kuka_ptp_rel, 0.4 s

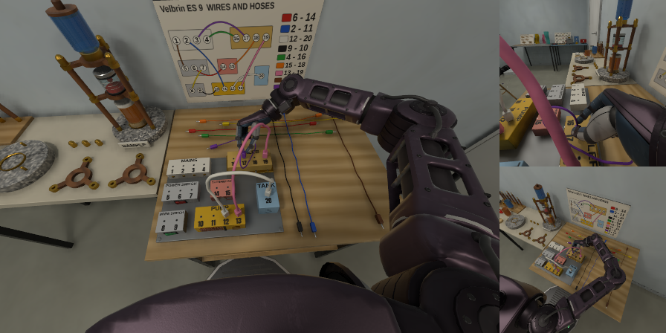R joints 80 36 -93 83 136 -62 -25, 450 -19 101, -61 25 -75, 38 92 0, 2, tips 13 28 105, 14 48 106, 6 37 61, -9 34 54, -18 33 49. Torso joints 589. Base. Head -5 57. Camera 121 -8 517, 54 -4 -84, -8 -100 0

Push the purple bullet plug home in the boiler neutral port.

PTP_REL {A1 0.13, A2 0.13, A3 0.13, A4 0.15, A5 -0.02, A6 -0.13, A7 0.19}
GRIP(0.0)
SET_thumb({thumb_x 0.0, thumb_y 8.0, thumb_z -1.0})
SET_index({index_x 0.8, index_y -7.8, index_z -2.0})
